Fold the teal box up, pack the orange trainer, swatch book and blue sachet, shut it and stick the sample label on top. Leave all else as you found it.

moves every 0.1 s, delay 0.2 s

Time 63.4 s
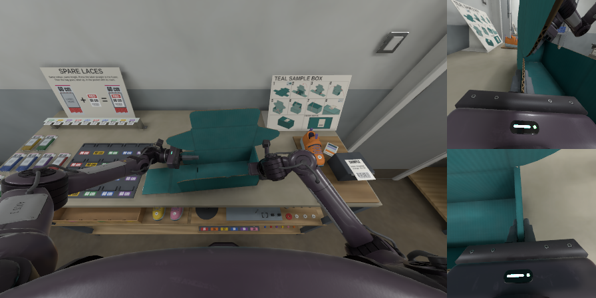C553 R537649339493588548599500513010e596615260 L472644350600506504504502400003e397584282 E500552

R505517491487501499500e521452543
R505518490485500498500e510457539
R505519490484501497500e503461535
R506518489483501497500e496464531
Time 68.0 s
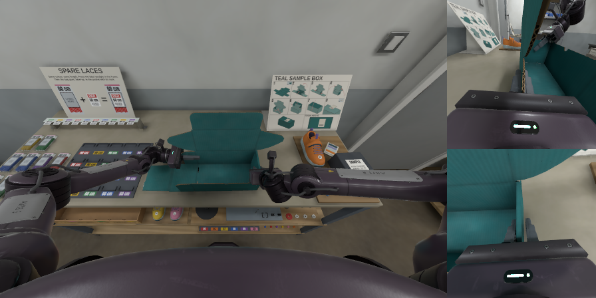C553 R540644334496570571600500506030e620567277 L474643349600505502501503400003e397585282 E500552

R498503489
R499503494
R500504499500498499500
R501505504499497499500
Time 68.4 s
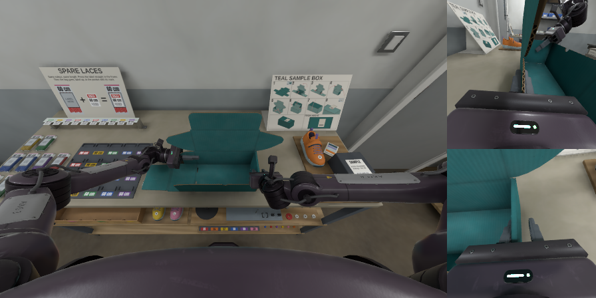C553 R539645331498569573600500503031e620565279 L474643349600504501500504400003e397585282 E500552

R502505508498496499500
R503505513498496499500
R504505517498495498500
R505505522498495498500
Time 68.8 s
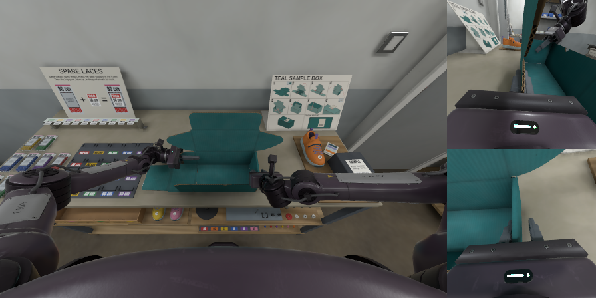C553 R539645333494571570600501507031e621566278 L473643350600505502502503400003e397585282 E500552

R506505523499496498500
R505504516500497498500
hold
R503503504 L501498497
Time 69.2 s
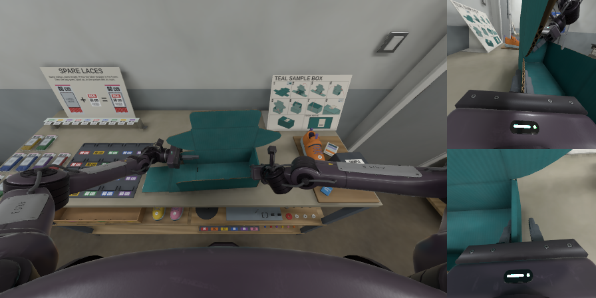C553 R540646341491574567599501513031e620565279 L473644350600506504504503400003e397584282 E500552

hold
R502503503
R499503502
R496503502
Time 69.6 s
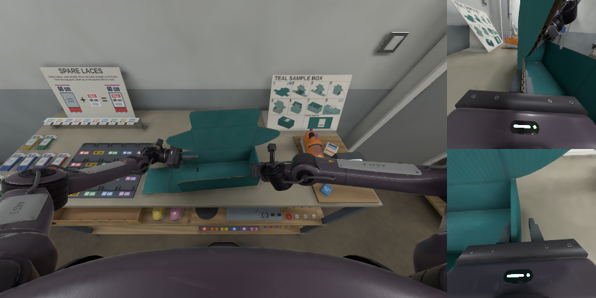C553 R540646341490574566599501513031e620565279 L473643350600506504504503400003e397584282 E500552

hold
R498503501501501499500
hold
hold
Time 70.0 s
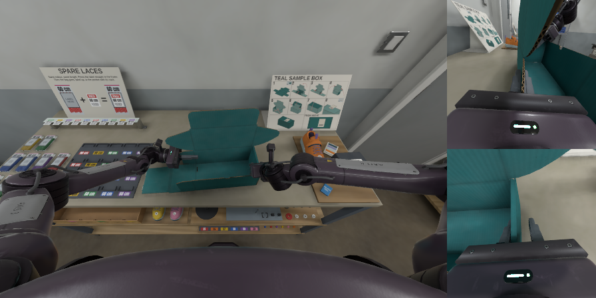C553 R539646341490574567599501514031e619565279 L472643350600505504504503400003e396584281 E500552

hold
R498500499501502499500
R498497497502502499500
R497494495504502499500
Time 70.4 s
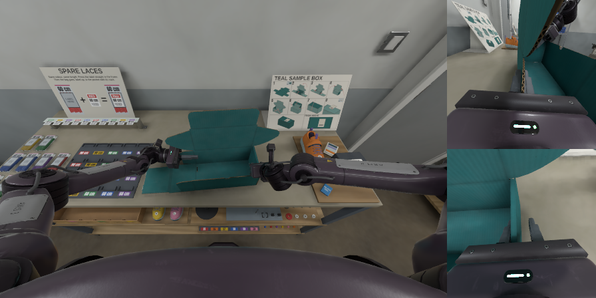C553 R539646341491574567599501512031e619565280 L472643350600505504504504400003e396584281 E500552

R499492493507503500500
R499490492509504500500
R500489492509504500500
R500493495505503500500
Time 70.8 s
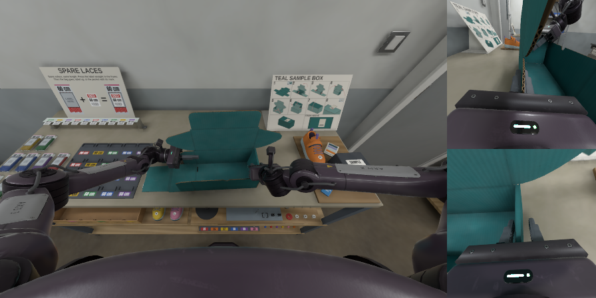C553 R538643338494568573600500508031e620565279 L473643349600505502502504400003e397584281 E500552

hold
hold
hold
hold
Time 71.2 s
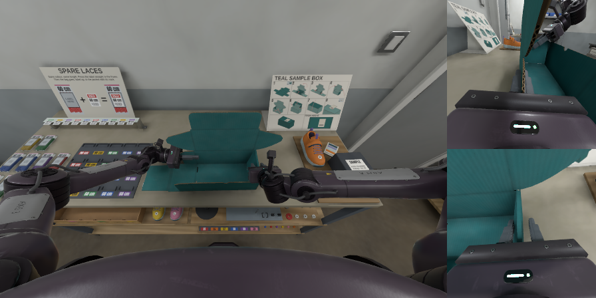C553 R538641337496565576600500506031e619564280 L473643349600505502502504400003e397584282 E500552

Re502506496
Re504513490
Re505517487
Re504518486
Re503518486
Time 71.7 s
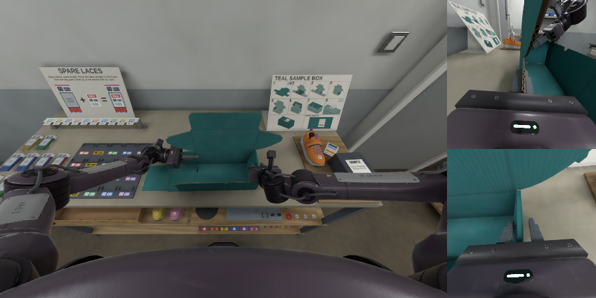C553 R538641337496565576600500506031e621569276 L473643349600505502502504400003e397585282 E500552

Re502517487
Re502516487
Re501516487
Re500517487
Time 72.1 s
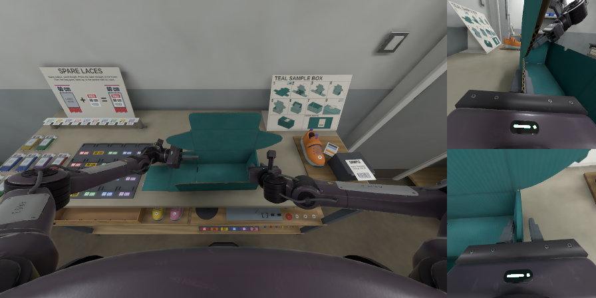C553 R538641337496565576600500506031e622576270 L473643349600505502502504400003e397584282 E500552

Re499517487
Re498517487
R500500499e497517487
Re496517487
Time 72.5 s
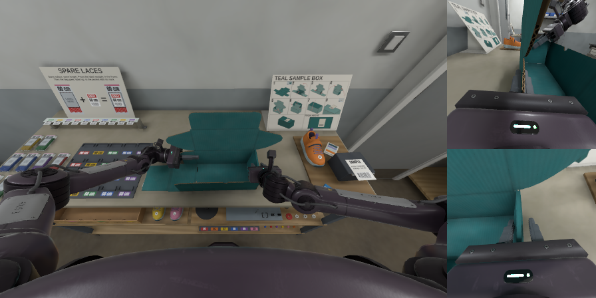C553 R538641337496565576600500506031e622583264 L473643349600505502502504400003e397584282 E500552

Re496518486
Re495519485
Re493519485
R499499497502500501500e493514491
